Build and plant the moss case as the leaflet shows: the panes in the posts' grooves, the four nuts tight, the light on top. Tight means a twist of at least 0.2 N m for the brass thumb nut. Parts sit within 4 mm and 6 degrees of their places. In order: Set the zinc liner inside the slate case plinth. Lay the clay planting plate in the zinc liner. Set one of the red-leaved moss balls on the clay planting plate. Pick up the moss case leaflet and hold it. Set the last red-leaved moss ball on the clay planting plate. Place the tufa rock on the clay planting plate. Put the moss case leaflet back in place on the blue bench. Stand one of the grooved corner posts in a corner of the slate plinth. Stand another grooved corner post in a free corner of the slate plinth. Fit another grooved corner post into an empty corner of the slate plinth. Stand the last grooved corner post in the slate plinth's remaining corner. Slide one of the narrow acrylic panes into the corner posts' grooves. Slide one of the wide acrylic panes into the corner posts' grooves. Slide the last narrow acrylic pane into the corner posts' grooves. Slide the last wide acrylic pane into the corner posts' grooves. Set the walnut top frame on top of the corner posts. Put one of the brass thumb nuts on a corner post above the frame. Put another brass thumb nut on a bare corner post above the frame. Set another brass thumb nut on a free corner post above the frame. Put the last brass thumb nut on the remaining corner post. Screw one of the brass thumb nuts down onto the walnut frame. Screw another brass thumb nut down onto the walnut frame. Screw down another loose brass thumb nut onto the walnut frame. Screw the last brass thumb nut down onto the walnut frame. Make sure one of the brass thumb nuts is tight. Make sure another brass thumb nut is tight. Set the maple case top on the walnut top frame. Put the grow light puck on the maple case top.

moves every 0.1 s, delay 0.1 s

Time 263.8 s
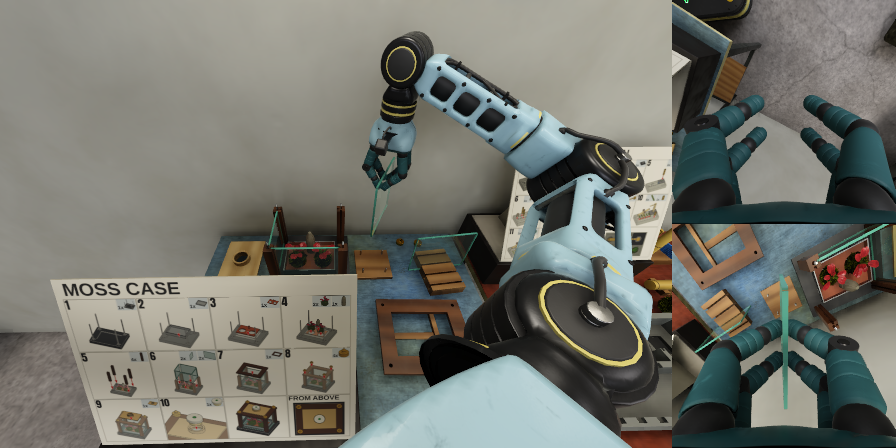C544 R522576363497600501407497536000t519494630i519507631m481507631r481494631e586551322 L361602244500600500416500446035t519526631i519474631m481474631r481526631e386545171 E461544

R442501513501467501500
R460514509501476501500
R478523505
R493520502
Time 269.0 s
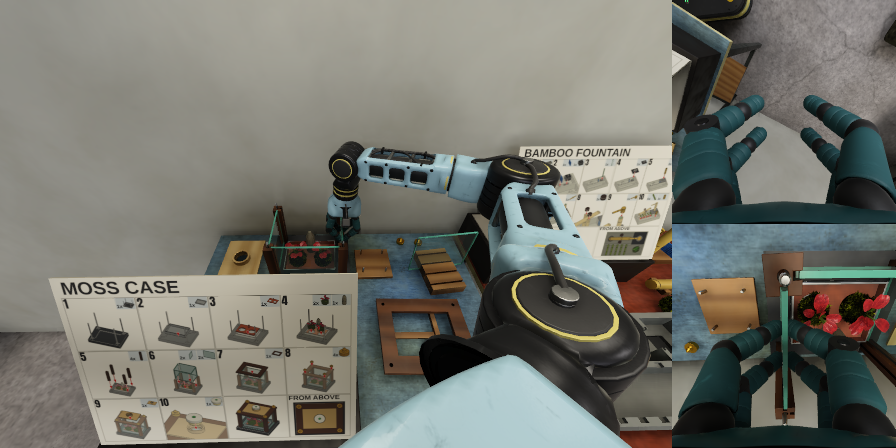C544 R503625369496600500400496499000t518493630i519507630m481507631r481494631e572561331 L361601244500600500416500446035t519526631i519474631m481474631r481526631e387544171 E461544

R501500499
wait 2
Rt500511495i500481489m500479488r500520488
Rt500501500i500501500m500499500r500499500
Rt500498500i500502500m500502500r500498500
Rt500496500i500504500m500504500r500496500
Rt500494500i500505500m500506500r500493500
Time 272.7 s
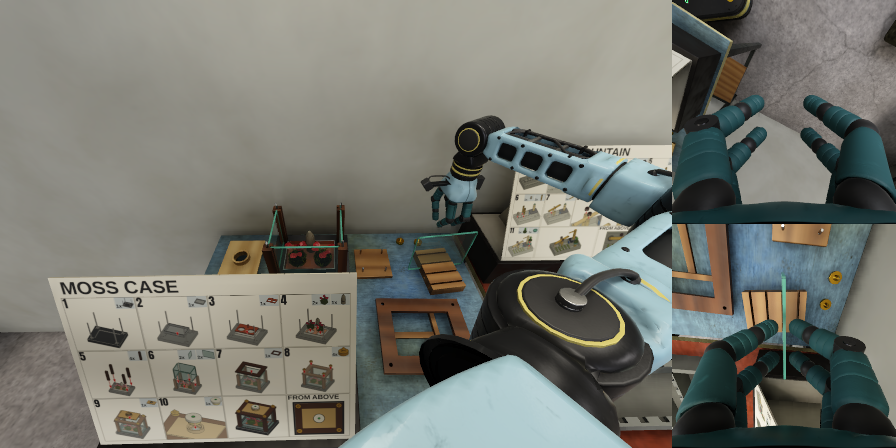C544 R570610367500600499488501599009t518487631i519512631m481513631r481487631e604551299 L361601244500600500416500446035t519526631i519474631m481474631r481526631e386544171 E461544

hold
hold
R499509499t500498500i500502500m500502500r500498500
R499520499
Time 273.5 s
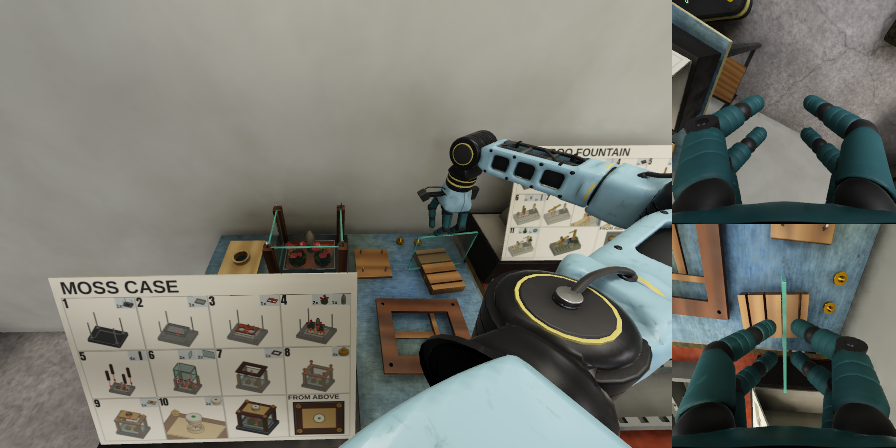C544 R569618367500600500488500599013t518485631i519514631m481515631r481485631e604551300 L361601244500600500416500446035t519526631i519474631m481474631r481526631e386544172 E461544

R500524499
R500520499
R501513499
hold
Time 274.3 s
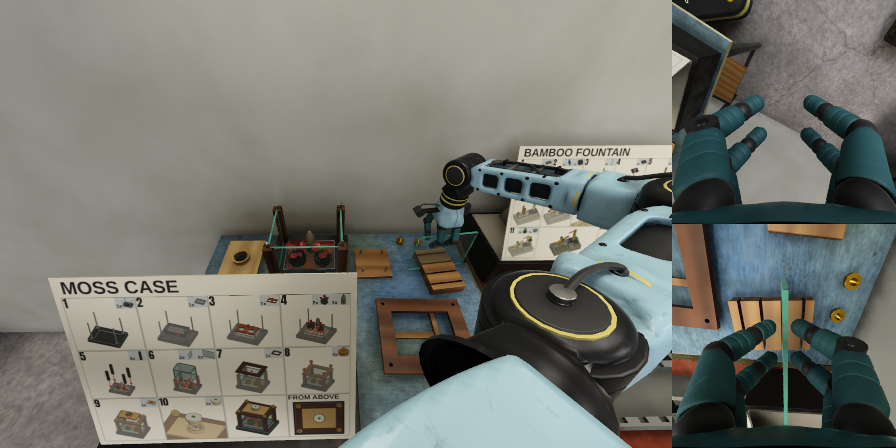C544 R569629367500600500488500599013t518485631i519514631m481515631r481485631e603551302 L361601244500600500416500446035t519526631i519474631m481474631r481526631e386544171 E461544

hold
hold
R499499499
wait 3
Rt500505500i500495500m500495500r500505500
hold
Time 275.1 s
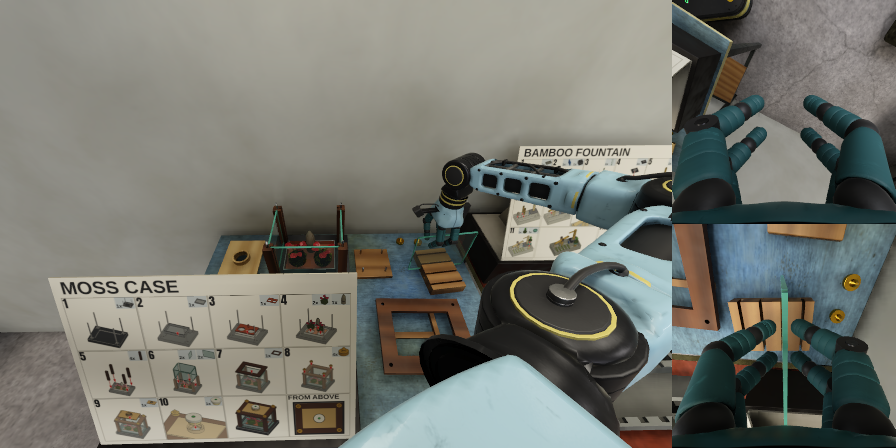C544 R569629367500600500488500599013t518485631i519514631m481515631r481485631e603551302 L361601244500600500416500446035t519526631i519474631m481474631r481526631e386544171 E461544

Rt500505500i500495500m500495500
Rt500505500i500495500m500495500r500505500
Rt500505500i500495500m500495500r500505500
Rt500501500i500499500m500499500r500505500
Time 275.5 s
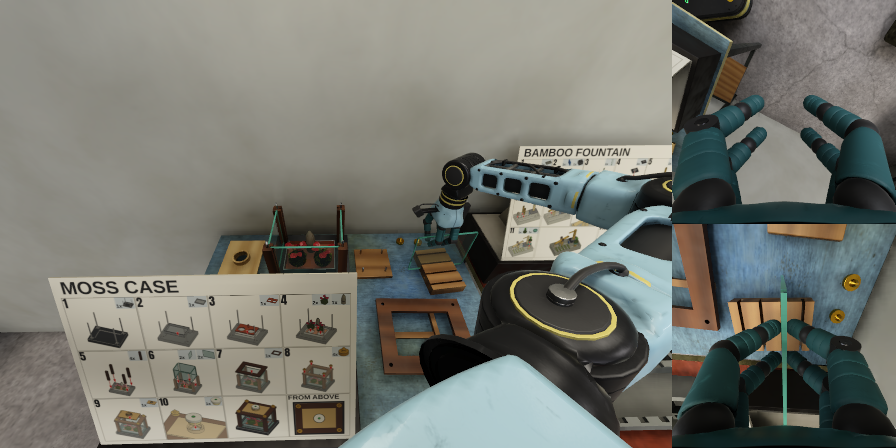C544 R569629367500600500488500599002t518491631i519509631m481509631r481490631e603551302 L361601244500600500416500446035t519526631i519474631m481474631r481526631e386544171 E461544

Rt500506497i500491496m500491496r500507497
Rt500515491i500477486m500477486r500521487
Rt500523486i500465476m500466476r500532477
Rt500524485i500464473m500465474r500534475
Rr500533475
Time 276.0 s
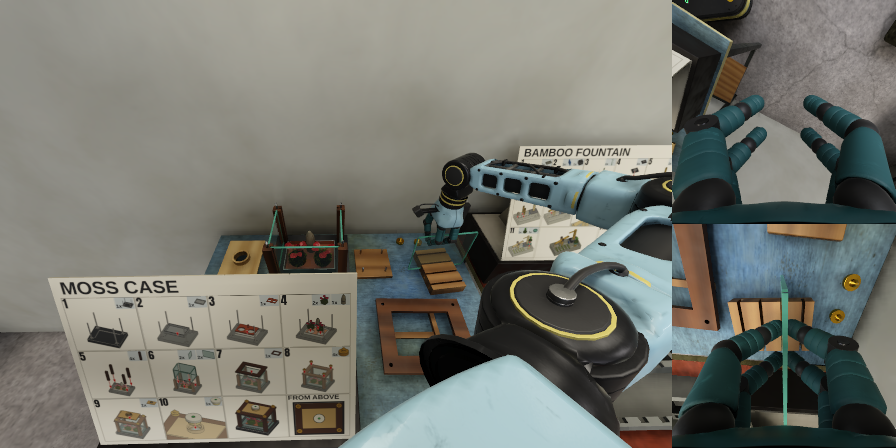C544 R569629367500600500488500599000t518494630i519507631m481507631r481494630e603551302 L361601244500600500416500446035t519526631i519474631m481474631r481526631e386544171 E461544

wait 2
R501487499e503504496
R501475499e503502494
R500460499
R500451498
R500440498
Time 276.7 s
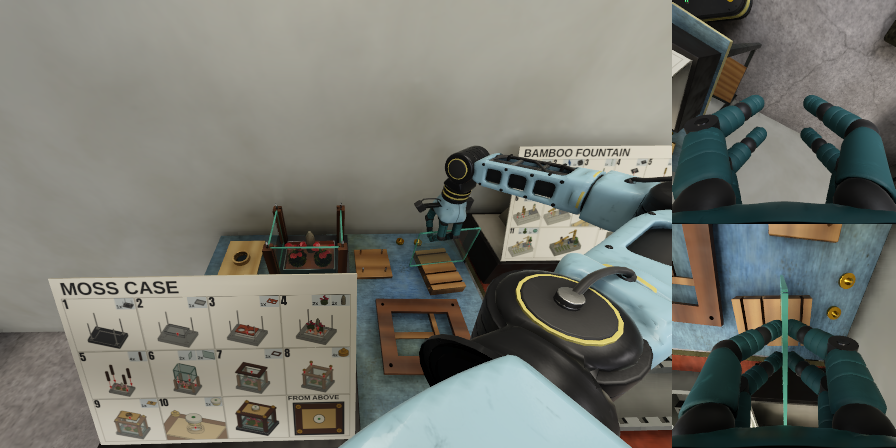C544 R569623367500600500488500599000t518494630i519507631m481507631r481494630e604552300 L361601244500600500416500446035t519526631i519474631m481474631r481526631e386544171 E461544

R499432499500497500500
R495428501500484500500
R490431502500469500500
R485443503500453499500
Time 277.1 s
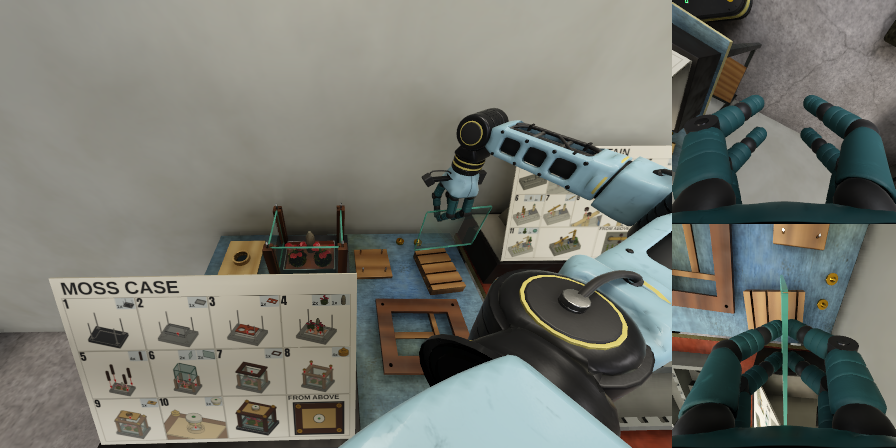C544 R569603367500600500483500599000t518494630i519507631m481507631r481494630e604551299 L361601244500600500416500446035t519526631i519474631m481474631r481526631e386544172 E461544

R481458504500442499500
R479472505500436500500e489504520
R479482505500434500500
R479488505501434500500
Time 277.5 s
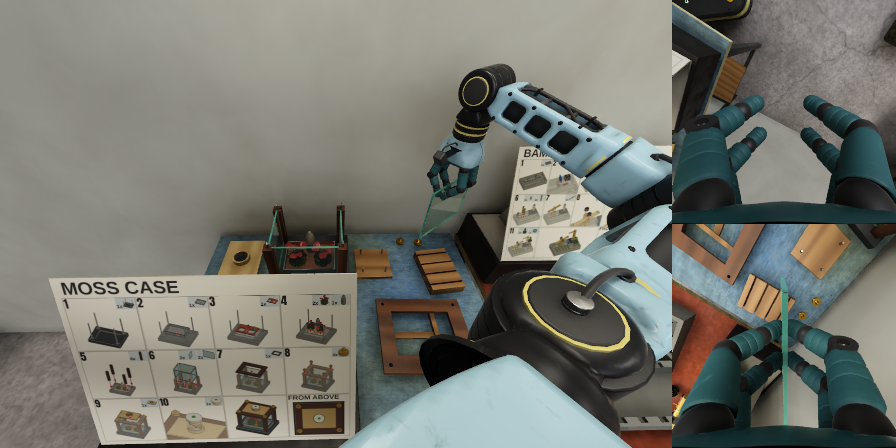C544 R563587368500600500432499573000t518494630i519507631m481507631r481494630e601551304 L361601244500600500416500446035t519526631i519474631m481474631r481526631e386544172 E461544

R479493505501434500500
R478496505500434500500
R477498505500434500500
R476498506500434501500
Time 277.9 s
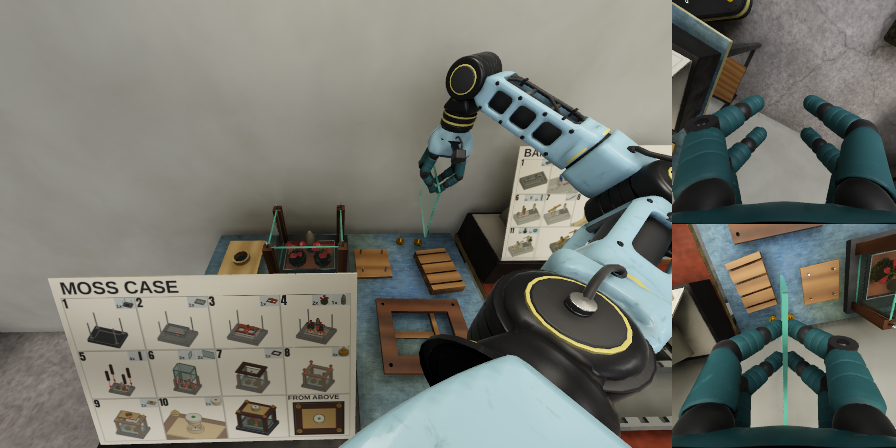C544 R556584370499600500400499508000t518494630i519507631m481507631r481494630e598551309 L361601244500600500416500446035t519526631i519474631m481474631r481526631e386544171 E461544

R475498506500434501500
R472496507500434501500t500522486m500465474
R467495508500434500500
R459493511500434500500
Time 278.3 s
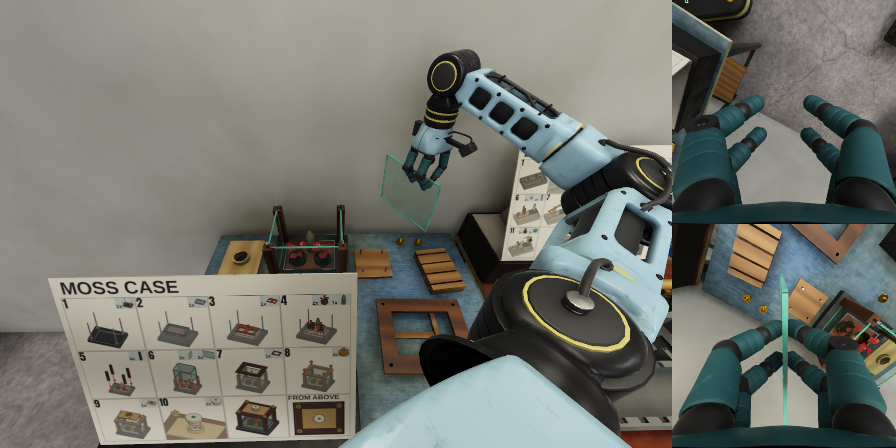C544 R548584373498600499421498438000t518494630i519507631m481507631r481494630e593552315 L361601244500600500416500446035t519526631i519474631m481474631r481526631e386544171 E461544

R451491513500436500500e461500532
R441488516500447500500e453496535 Le499502502
R434484517500460500500
R430481518501477500500
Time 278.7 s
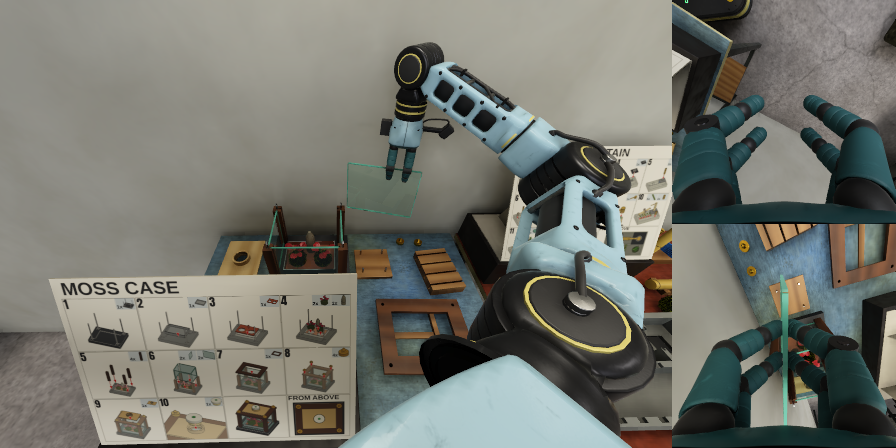C544 R533582377499600497481496402000t518494630i519507631m481507631r481494630e582553325 L361601244500600500416500446035t519526631i519474631m481474631r481526631e386544171 E461544

R428479518501489500500
R428479518e429481521
R429480519e425477514
R433488518
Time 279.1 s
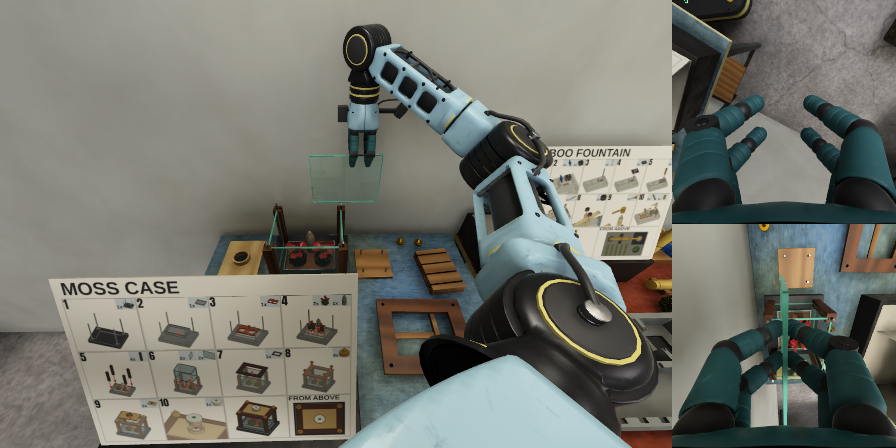C544 R511576384501600496501496400000t518494630i519507631m481507631r481494630e561549335 L361601244500600500416500446035t519526631i519474631m481474631r481526631e387545171 E461544

R440499516
R457513511
R476522506
R492520502
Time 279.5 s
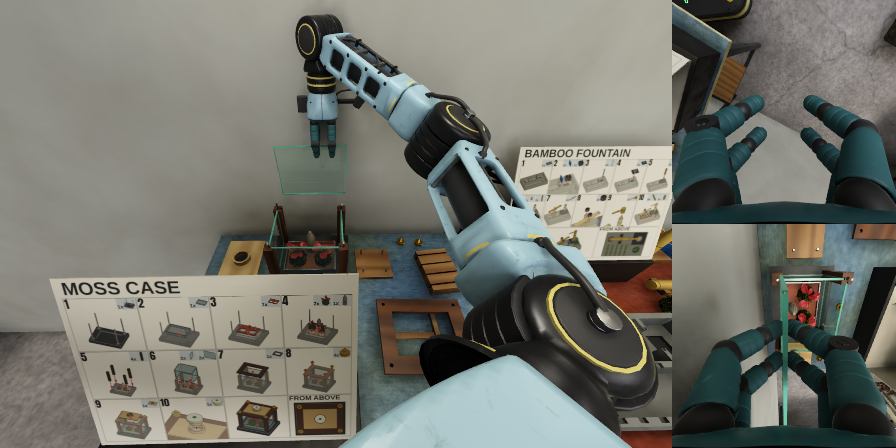C544 R491575389501600496502496400000t518494630i519507631m481507631r481494630e539544337 L362601244500600500416500446035t519526631i519474631m481474631r481526631e387545171 E461544

hold
R502504500
hold
R500500499t500521487
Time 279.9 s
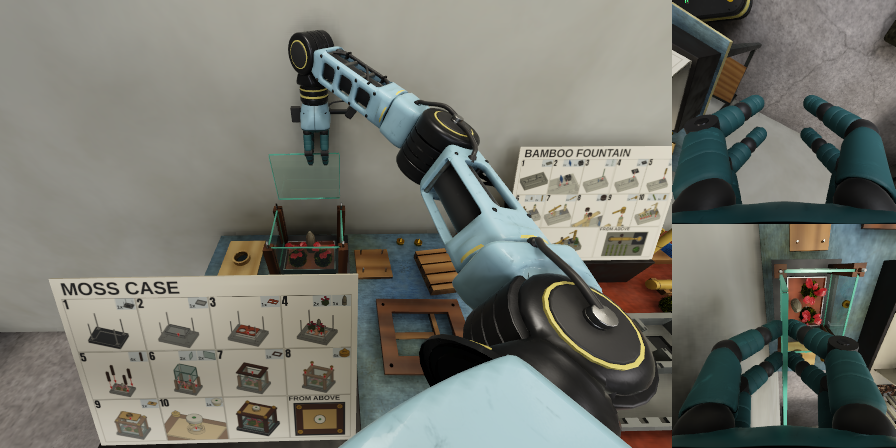C544 R488580390500600497501497400000t518494630i519507631m481507631r481494630e538546337 L361601244500600500416500446035t519526631i519474631m481474631r481526631e387545171 E461544

hold
hold
R502499499
R503499499
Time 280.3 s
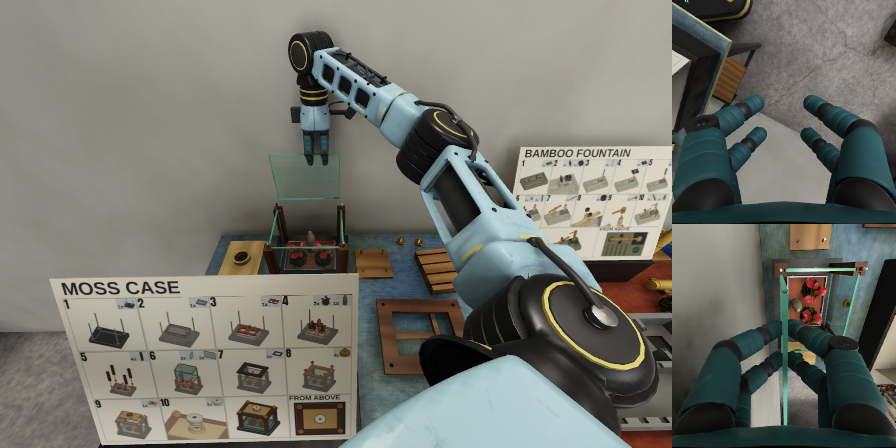C544 R488580390500600497501497400000t518494630i519507631m481507631r481494630e538546337 L362601244500600500416500446035t519526631i519474631m481474631r481526631e387545171 E461544

hold
hold
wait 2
R501502499500499501500
R501504499499499502500
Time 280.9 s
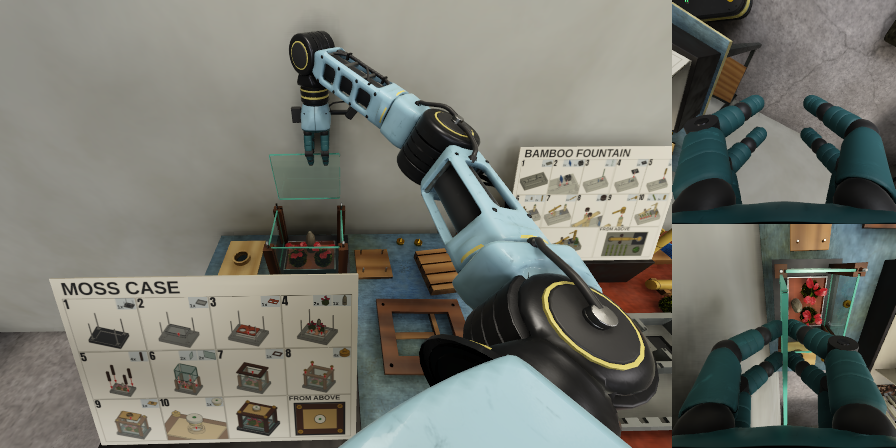C544 R488580390500600497501497400000t518494630i519507631m481507631r481494630e538546337 L361601244500600500416500446035t519526631i519474631m481474631r481526631e387545171 E461544

R501506499499500503500
R502506499499500503500
R502507499
R503507499500500502500
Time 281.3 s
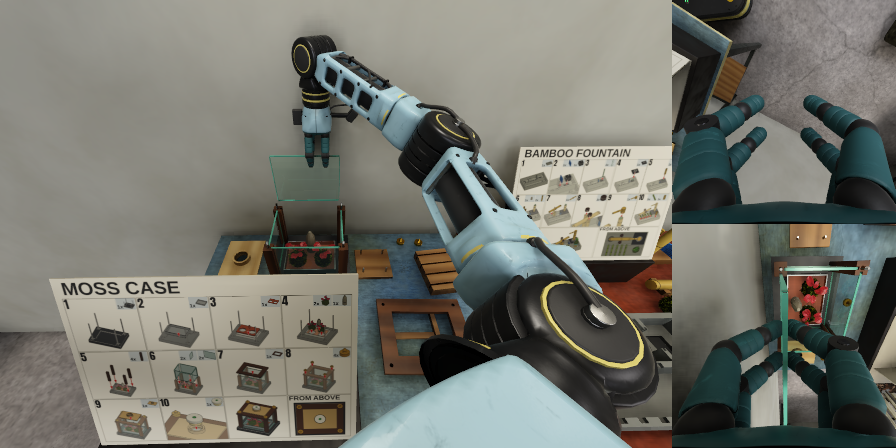C544 R488582390498600496501496400000t518494630i519507631m481507631r481494630e539547337 L362601244500600500416500446035t519526631i519474631m481474631r481526631e387545171 E461544

R502507499
R502506499
R502507499500500501500
R502507499
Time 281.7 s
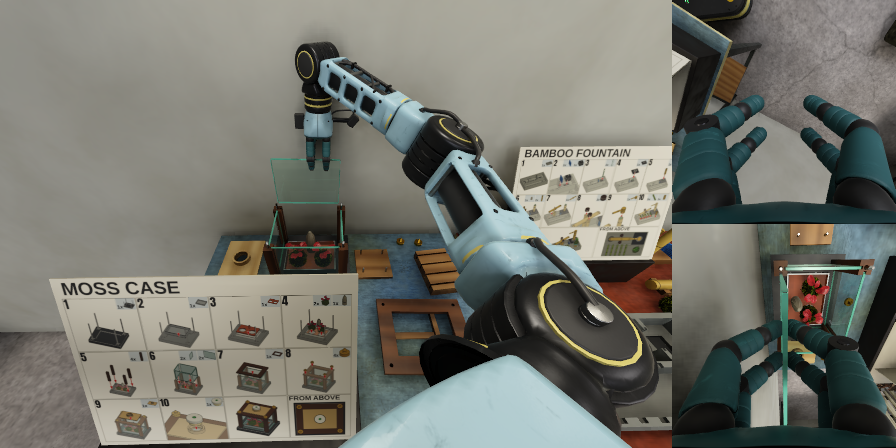C544 R488584390496600496501496400000t518494630i519507631m481507631r481494630e541549337 L361601244500600500416500446035t519526631i519474631m481474631r481526631e387545171 E461544

R501507498500500501500
R501506498
R501506498
R501506499
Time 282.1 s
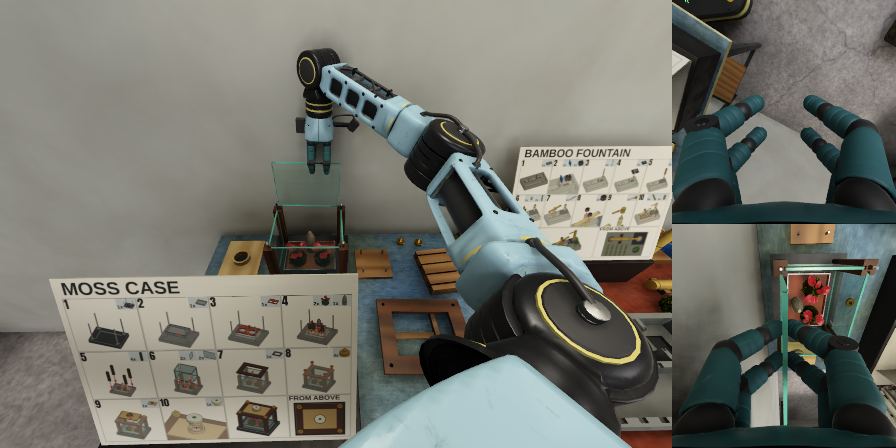C544 R489587390496600496501496400000t518494630i519507631m481507631r481494630e542550338 L361601244500600500416500446035t519526631i519474631m481474631r481526631e387545171 E461544

R502506499
R503505499
R503503499t500521488i500464472m500465473
R502502499500500500500
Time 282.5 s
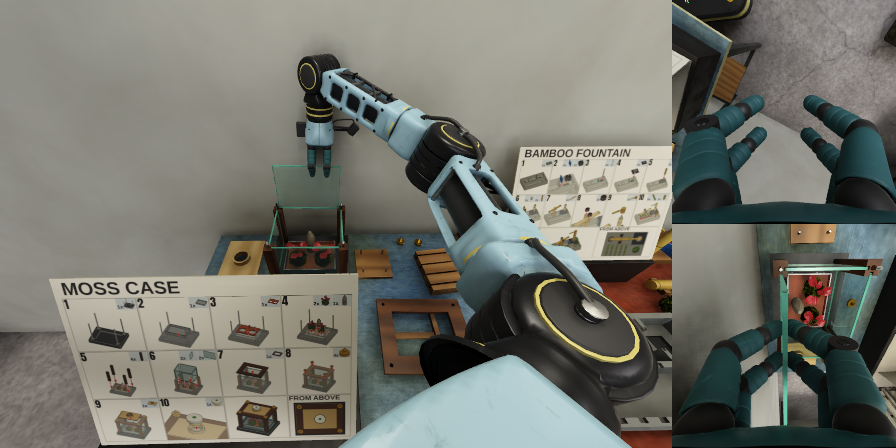C544 R489589390496600496501496400000t518494630i519507631m481507631r481494630e543551338 L361601244500600500416500446035t519526631i519474631m481474631r481526631e387545171 E461544

R501502499
R500502499500500499500
R499503499500500498500
R498503499
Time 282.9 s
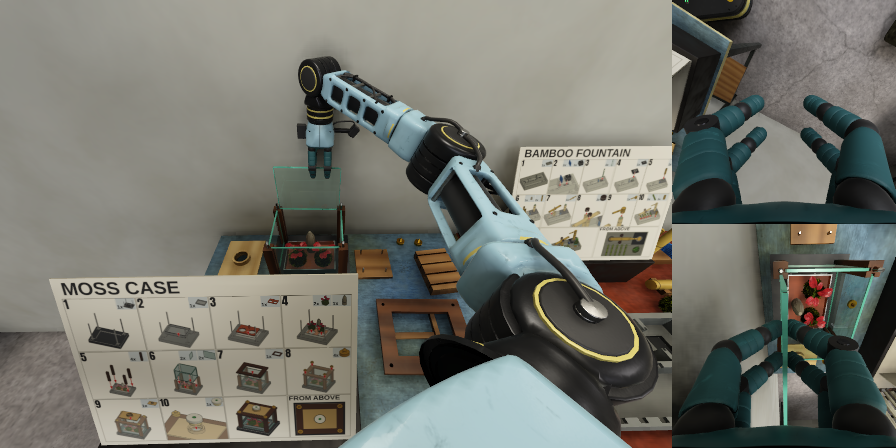C544 R489590390496600496501496400000t518494630i519507631m481507631r481494630e543552338 L361601244500600500416500446035t519526631i519474631m481474631r481526631e387545171 E461544

R497504499500500498500
R498503498
R499502498
hold
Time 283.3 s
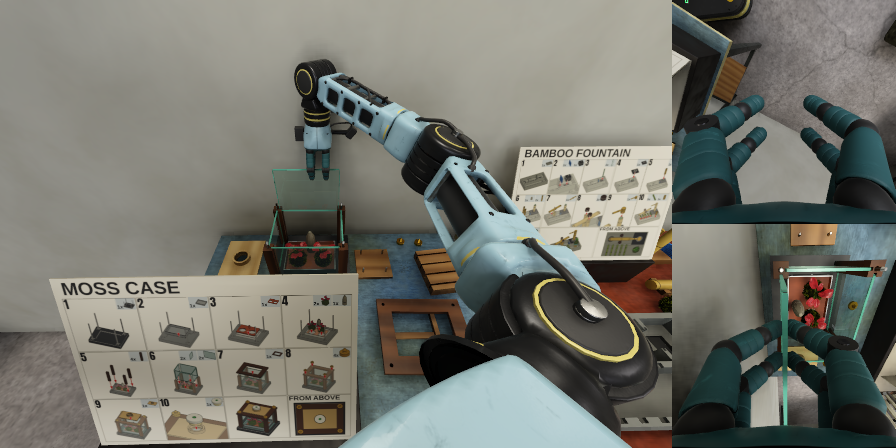C544 R488592390498600496501496400000t518494630i519507631m481507631r481494630e541552338 L361601244500600500416500446035t519526631i519474631m481474631r481526631e387545171 E461544

hold
hold
R501511499
R501523499
R501537499
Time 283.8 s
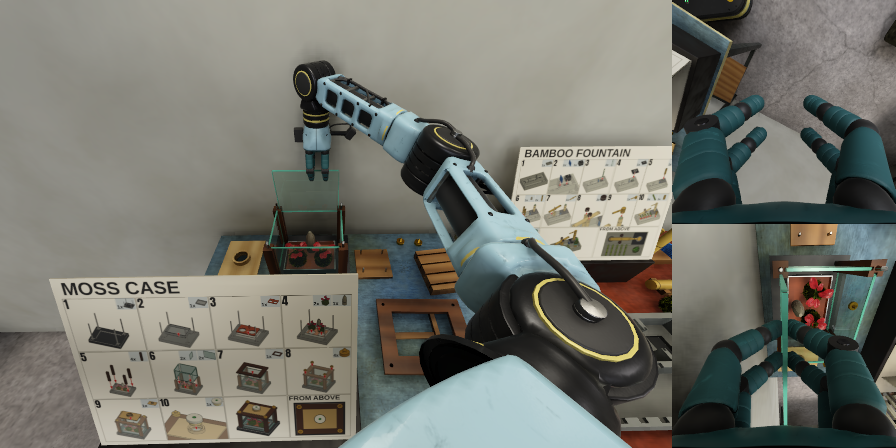C544 R488593390499600496501496400000t518494630i519507631m481507630r481494630e541552338 L361601244500600500416500446035t519526631i519474631m481474631r481526631e387545171 E461544

R500545499e501515501
R500550499500500500500
R501550499
R501546499
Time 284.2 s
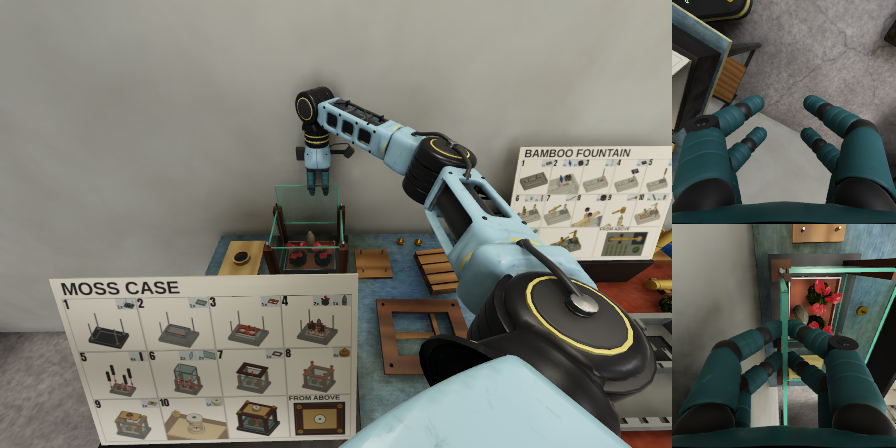C544 R488606390499600495501495400000t518494630i519507631m481507630r481494630e542557338 L361601244500600500416500446035t519526631i519474631m481474631r481526631e387545171 E461544

R501540499
R501529499
R501519498
R501512498
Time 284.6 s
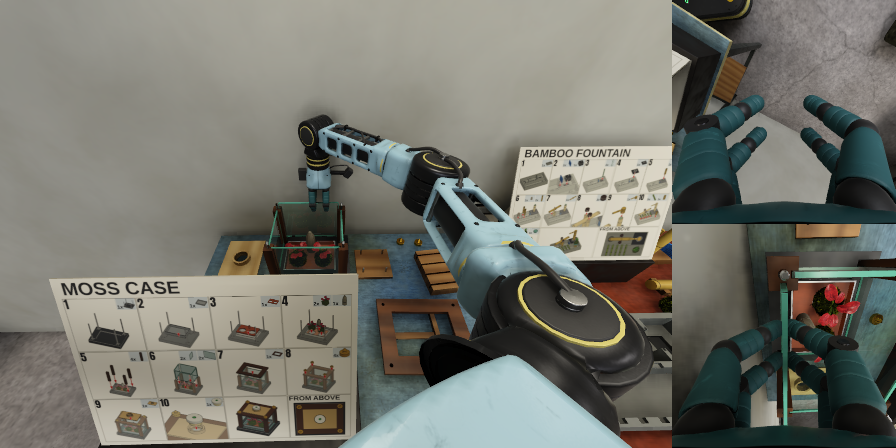C544 R488620390499600495501495400000t518494630i519507631m481507630r481494630e542563337 L361601244500600500416500446035t519526631i519474631m481474631r481526631e387545171 E461544

R500509498
hold
hold
R501500499
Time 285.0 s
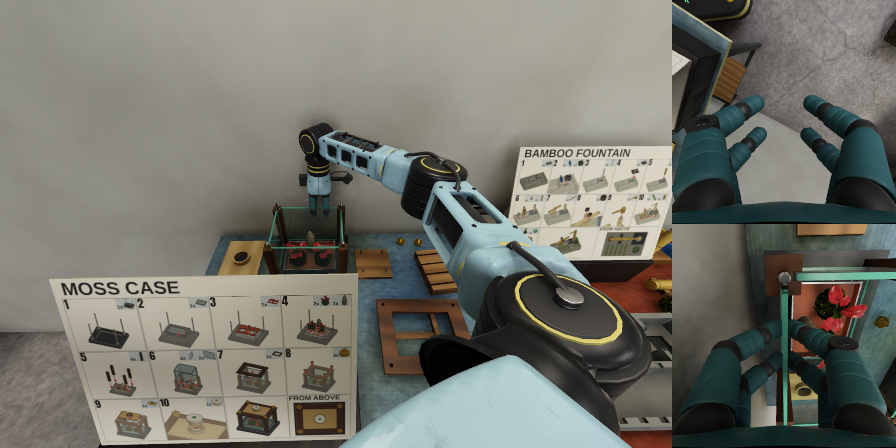C544 R488624390499600496501496400000t518494630i519507631m481507630r481494630e541564337 L361601244500600500416500446035t519526631i519474631m481474631r481526631e387545171 E461544

Rt501520489r500533474
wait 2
R501499499t500511495i500480489m500480489r500519489
Rt499500500i500501500m500499500r500500501
Rt500498500i500502500m500502500r500498500
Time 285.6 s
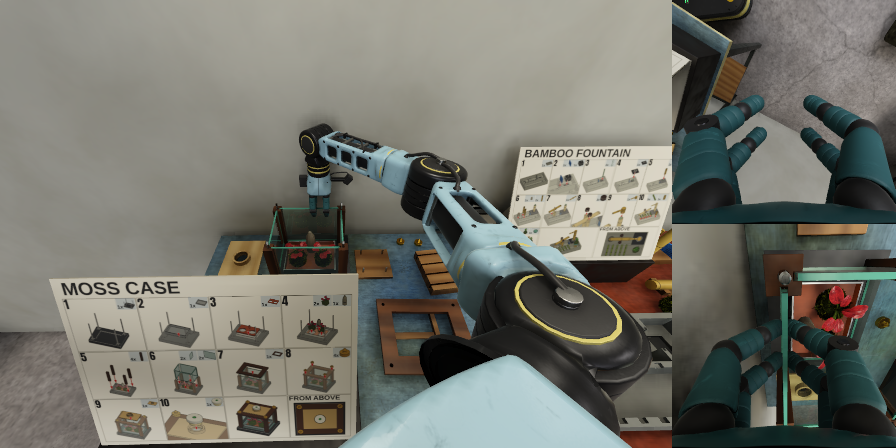C544 R488624390499600496501496400000t519493630i519507631m481507631r481493630e541564337 L361601244500600500416500446035t519526631i519474631m481474631r481526631e387545171 E461544

Rt500496500i500504500m500504500r500496500
Rt500494499i500505499m500506499r500494499
Rt500494500i500505500r500494500
Rm500504500r500496500
